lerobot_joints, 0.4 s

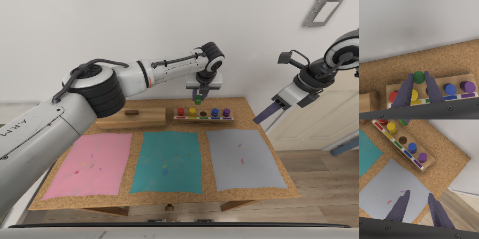R joints 92 69 -86 111 -89 84 -172, 459 -310 938, 18 11 -98, 56 -83 1, 49. L joints 87 -11 -90 48 67 -77 61, 620 -91 893, 39 -1 -92, -2 -100 0, 31. Torso joints 331. Base. Head 0 50. Camera 147 0 1296, 64 0 -77, 0 -100 0
{"right_j1.pos": 92.2, "right_j2.pos": 69.2, "right_j3.pos": -85.9, "right_j4.pos": 111.1, "right_j5.pos": -89.1, "right_j6.pos": 83.6, "right_j7.pos": -172.4, "right_grip.pos": 39, "left_j1.pos": 87.0, "left_j2.pos": -11.5, "left_j3.pos": -90.0, "left_j4.pos": 48.2, "left_j5.pos": 67.2, "left_j6.pos": -76.6, "left_j7.pos": 61.0, "left_grip.pos": 24, "t1.pos": 331.2, "forward.pos": 0.0, "left.pos": 0.0, "turn_left.pos": 0.0, "pan.pos": 0.0, "tilt.pos": 50.1}

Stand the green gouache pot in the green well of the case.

{"right_j1.pos": 92.2, "right_j2.pos": 69.2, "right_j3.pos": -85.9, "right_j4.pos": 111.1, "right_j5.pos": -89.1, "right_j6.pos": 83.6, "right_j7.pos": -172.4, "right_grip.pos": 39, "left_j1.pos": 85.7, "left_j2.pos": -12.4, "left_j3.pos": -90.8, "left_j4.pos": 55.3, "left_j5.pos": 64.8, "left_j6.pos": -78.8, "left_j7.pos": 69.0, "left_grip.pos": 22, "t1.pos": 331.2, "forward.pos": -0.1, "left.pos": 0.0, "turn_left.pos": 0.0, "pan.pos": 0.1, "tilt.pos": 50.0}
